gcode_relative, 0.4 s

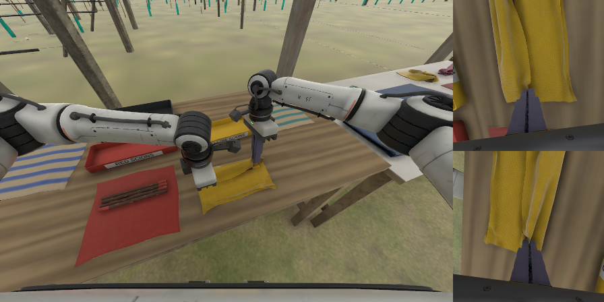R 493 -108 36, -17 -6 -98, 93 33 -17, 2. L 401 75 29, 17 6 -98, -93 -33 -17, 2. Base. Head 0 49. Camera 148 0 471, 66 0 -75, 0 -100 0

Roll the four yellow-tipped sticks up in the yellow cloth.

T1 G91 G1 X-2.3 Y-0.9 Z-1.1 A0.5 B-1.5 C0.0 S11.4
T2 G91 G1 X-1.9 Y-1.0 Z-1.1 A-0.5 B1.0 C0.0 S17.0
